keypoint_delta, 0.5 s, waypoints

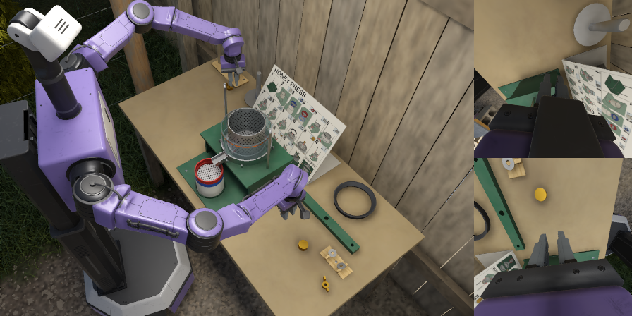R 157 1230 672, 1 100 0, -81 1 -58, 22. L -29 1159 1244, 1 100 0, 99 -1 10, 13. Base. Camera 1394, -1 80 59, 100 1 0

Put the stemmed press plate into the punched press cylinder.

R504503504499500499499500499 L504503502498500500498499500 B608505554
